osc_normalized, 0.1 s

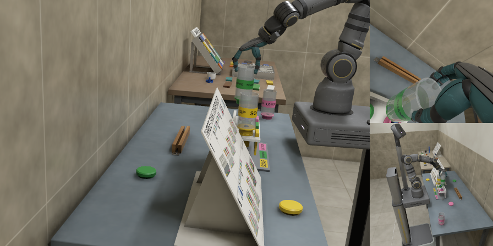R 383 90 282, 1 0 -100, 92 -38 1, 50, tips 13 8 105, 21 71 105, 5 71 105. Base. Camera 531 1601 539, 3 -96 -29, -100 -5 6

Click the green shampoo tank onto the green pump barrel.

[-0.018, 0.086, -0.056, 0.000, 0.000, -0.007, 0.11, 0.000, 0.000, 0.000, 0.000, 0.000, 0.000, 0.000, 0.000, 0.000, 0.000, 0.000, 0.000]
